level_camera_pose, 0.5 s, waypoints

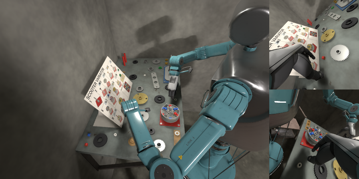R 175 683 626, 7 100 -6, -51 -2 -86, 10, tips 15 29 125, 15 65 126, 6 43 74. L -113 659 479, -9 100 -2, 33 1 -94, 36, tips 16 -11 125, 15 -81 126, 6 -44 74. Base. Camera 757, -8 69 72, 99 12 0
R544671407507600494449498414010t500500500i500500500m500500500 L472665370491600498533501406036t500500500i500500500m500500500 B500500500

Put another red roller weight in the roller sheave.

R544671407507600494448498414011t500501500i500499500 L448666348479598497527503404018t500490499i500514499
